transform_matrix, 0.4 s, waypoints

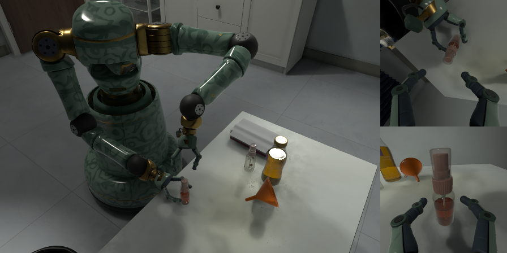R 494 186 40, 64 76 -14, 76 -64 0, 46, tips 0 -29 97, 0 28 97. L 485 192 140, 41 -19 -89, -18 94 -28, 49, tips 0 30 96, 0 -29 97. Camera 1008 124 730, -76 12 -64, 16 99 0
right matrix: 0.087 0.764 0.639 0.494 0.109 -0.645 0.756 0.186 0.990 0.004 -0.139 0.040; gripper: 0.046; thumb: 0.000 -0.029 0.097; index: 0.000 0.028 0.097
left matrix: -0.892 -0.182 0.413 0.485 -0.279 0.941 -0.189 0.192 -0.355 -0.284 -0.891 0.140; gripper: 0.049; thumb: 0.000 0.030 0.096; index: 0.000 -0.029 0.097

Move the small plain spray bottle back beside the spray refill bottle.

right matrix: 0.087 0.764 0.639 0.475 0.108 -0.645 0.757 0.165 0.990 0.003 -0.139 0.047; index: 0.000 0.029 0.097
left matrix: -0.670 -0.601 0.436 0.474 -0.719 0.672 -0.178 0.194 -0.186 -0.433 -0.882 0.143; gripper: 0.047; thumb: 0.000 0.029 0.097
